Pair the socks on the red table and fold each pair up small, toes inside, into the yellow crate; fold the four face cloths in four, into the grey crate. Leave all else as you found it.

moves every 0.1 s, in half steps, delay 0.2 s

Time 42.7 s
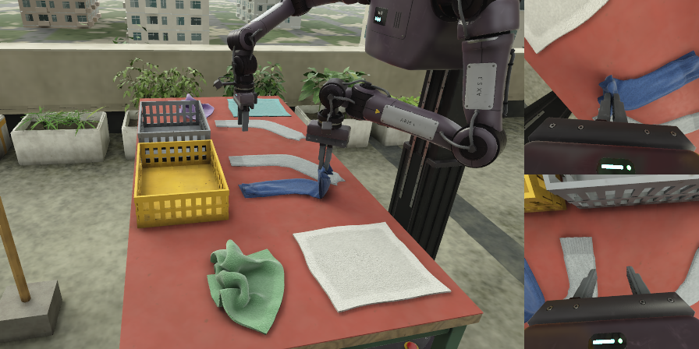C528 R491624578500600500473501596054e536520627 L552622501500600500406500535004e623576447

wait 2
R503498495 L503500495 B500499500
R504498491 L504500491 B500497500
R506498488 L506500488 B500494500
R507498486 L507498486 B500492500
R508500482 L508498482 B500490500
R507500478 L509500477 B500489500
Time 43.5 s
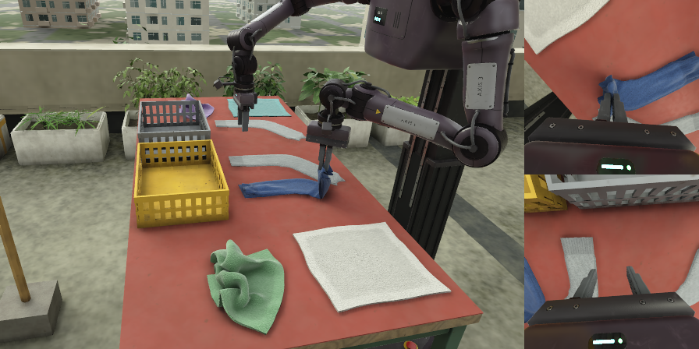C528 R491623578500600500473500596054e535521628 L552622501500600501406500535004e624575448

R509498475 L508500473 B500488500
R510496473e485498487 L510500471 B500487500
R509498469e484502485 L510500471498500500500 B500485501
R509498469 L510500471 B500484501
R512500471 L510498471 B500485500
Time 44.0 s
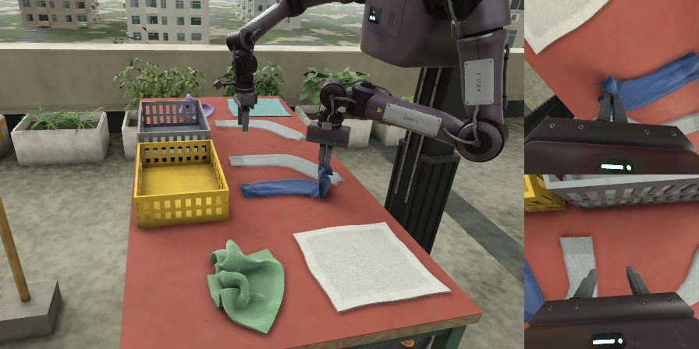C528 R492624578500600500473500596054e531522632 L552622500500600501406500535004e627574452

R510498471 L510498471 B500485500
R511498469 L511500469 B500485500
R510498471 L511500469 B500486500
R510498473 L510498473 B500487500
R509498475 L509500477 B500488500
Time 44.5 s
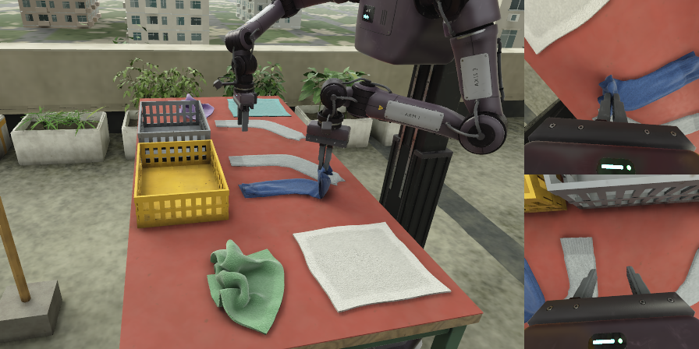C528 R491624578500600500473500596054e526524636 L552622501500600500406500535004e631572459

R508498480 L508500480 B500489500
R507498484 L506500482 B500491500
R505498487 L505498487 B500493500
R506498488 L504498489 B500496500
L504500493 B500498500
